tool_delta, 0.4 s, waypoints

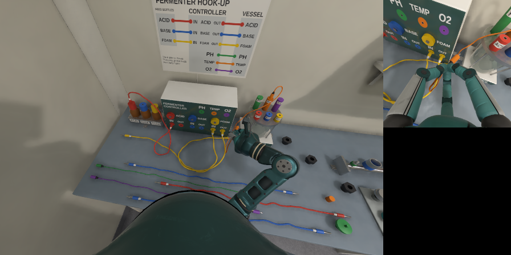R 194 520 370, -7 58 81, 95 30 -13, 0, tips 0 -7 153, 5 3 154, -6 4 153. Base. Camera 695, 0 79 61, 100 0 0

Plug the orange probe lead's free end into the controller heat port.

R501440509532505486501t500512494i485491490m514492491
